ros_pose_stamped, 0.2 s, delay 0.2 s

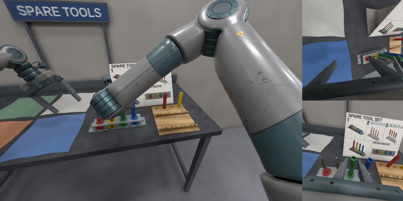R 638 40 142, 85 -3 -53, -4 -100 -1, 38. L 691 308 130, 0 -42 -91, 1 -91 42, 128. Base. Head -11 32. Camera 144 -16 450, 83 -17 -53, -20 -98 0
right_pose: {position: {x: 0.6376, y: 0.0396, z: 0.1416}, orientation: {x: 0.875, y: -0.020, z: 0.484, w: 0.008}}
right_gripper: {position: 0.0379}
left_pose: {position: {x: 0.6914, y: 0.3080, z: 0.1298}, orientation: {x: 0.976, y: 0.006, z: -0.002, w: 0.217}}
left_gripper: {position: 0.1280}
base: {forward: 0.0000, left: 0.0000, turn_left: 0.000}
head: {pan: -0.201, tilt: 0.550}

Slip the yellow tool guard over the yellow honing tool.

right_pose: {position: {x: 0.5970, y: 0.0228, z: 0.1662}, orientation: {x: 0.875, y: -0.020, z: 0.484, w: 0.008}}
left_pose: {position: {x: 0.6913, y: 0.3082, z: 0.1298}, orientation: {x: 0.976, y: 0.006, z: -0.002, w: 0.217}}
